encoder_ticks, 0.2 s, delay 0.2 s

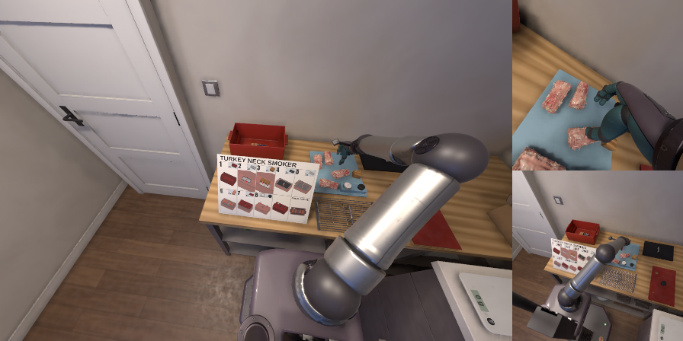R joints 38 52 25 82 -30 14 5, 666 -198 115, 0 0 -100, 99 -12 0, 56, tips 15 11 125, 24 82 125, 6 82 125, -10 40 66, -21 39 59. Torso joints 793. Base. Camera 17 162 791, 60 8 -80, 13 -99 0
2485,2645,2337,2980,1712,2213,2101,56,15,11,125,24,82,125,6,82,125,-10,40,66,-21,39,59,793,0,0,2048

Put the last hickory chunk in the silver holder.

2660,2740,2450,2897,1677,2269,1970,56,15,11,125,24,82,126,6,82,125,-10,40,65,-21,39,59,794,0,0,2048
